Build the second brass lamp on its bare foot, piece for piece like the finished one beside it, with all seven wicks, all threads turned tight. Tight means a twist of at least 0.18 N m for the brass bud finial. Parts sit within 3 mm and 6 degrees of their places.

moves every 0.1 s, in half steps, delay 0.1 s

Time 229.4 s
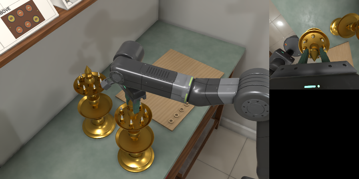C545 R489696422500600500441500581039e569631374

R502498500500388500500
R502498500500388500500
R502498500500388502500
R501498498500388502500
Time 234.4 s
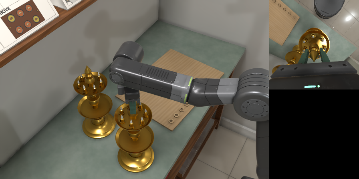C545 R489696422500600500507500400038e569631374

R501500498500390500500
R502500500500388500500
R502498500500388500500
R502498500500388500500
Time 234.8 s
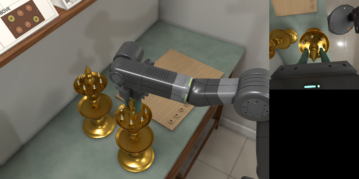C545 R489696422500600500582500442038e569631374

R501498498500388500500
R502498500500388500500
R502498500500388500500
R502500500500388500500
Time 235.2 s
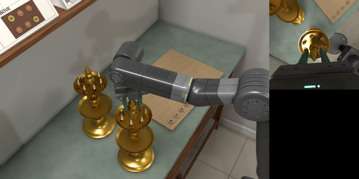C545 R489696422500600500597500525038e569631374

R501500498500388500500
R502498500500388500500
R502498500500388500500
R502498500500388500500
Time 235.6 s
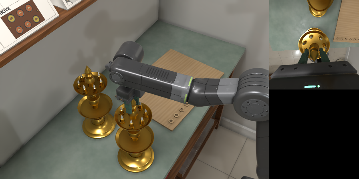C545 R489696422500600500544500590038e568631374

R501498498500388500500
R502498500500388500500
R502498500500388500500
R504498499500388502500
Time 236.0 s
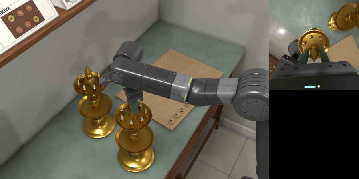C545 R489696422500600500460500591038e568631374

R503500497500388502500
R502498500500388500500
R500498500502388500500
R502500500500388500500
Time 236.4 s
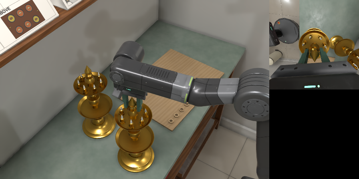C545 R489696422500600499404500528038e568631374

R503498497500388500500
R502498500500392502500
R502498500500412502500
R502498500500436500462
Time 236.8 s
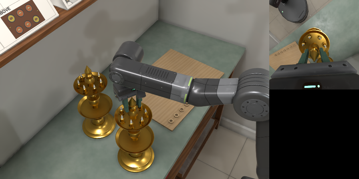C545 R489696422500600500416500446038e569631374

R502500500500466500500
R501500498500490500500
hold
hold
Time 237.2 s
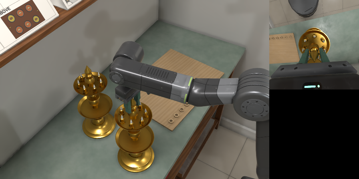C545 R489696422500600500436500424028e568631374

hold
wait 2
R502498500500524500500
R502498500500552500500
R502498500500580500500
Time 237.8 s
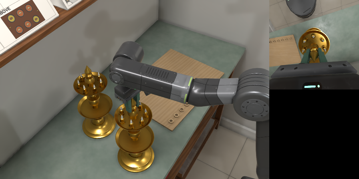C545 R489696422500600500426500433027e568631374

R502498500500602500500
R502498500500610500500
R504498499500612500500
R504498499500612500500
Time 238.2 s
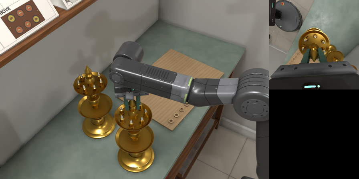C545 R489696422500600500400500504027e568631374

R504498499500612500500
R504498499500612500500
R504498499500612500500
R504498499500612500500
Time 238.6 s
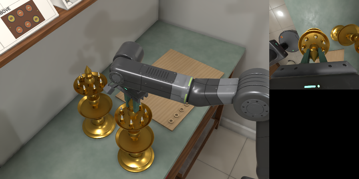C545 R489696422500600500438500578027e569631374

R504498499500612500500
R504498499500614500500
R504498499500614500500
R504498499500612500500
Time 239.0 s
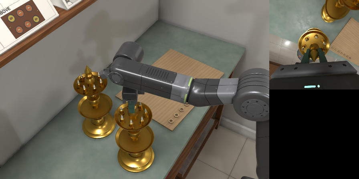C545 R489696422500600500520500598027e569631374

R504498499500612500500
R504498499500612500500
R504498499500612500500
R504498499500612500500
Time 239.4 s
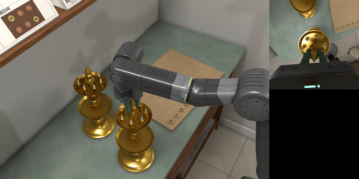C545 R489696422500600500588500548027e569631374

R504498499500612500500
R504498499500612500500
R503498497500612500500
R503498497500612500500
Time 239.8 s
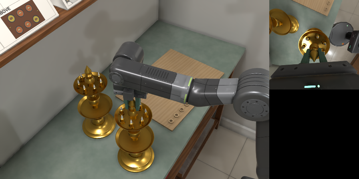C545 R489696422500600500597500475027e568631374

R504498499500612500500
R502498500500614500500
R502498500500610500500
R502498500500588500500
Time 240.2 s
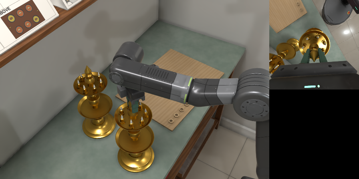C545 R489697422500600500533500406027e568631374

R502498500500562500511
R502498500500534500500
hold
hold
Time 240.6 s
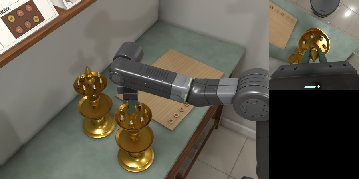C545 R489697422500600500494500400027e568631374

hold
hold
R503498497500496500500
R503498497500476500500
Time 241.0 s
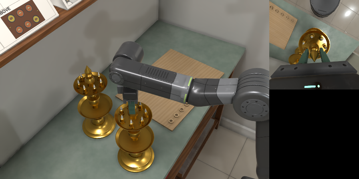C545 R489696422500600500495500400038e568631374

R502498500500450502500
R502498500500422502500
R502498500500400500500
R501500498500390500500
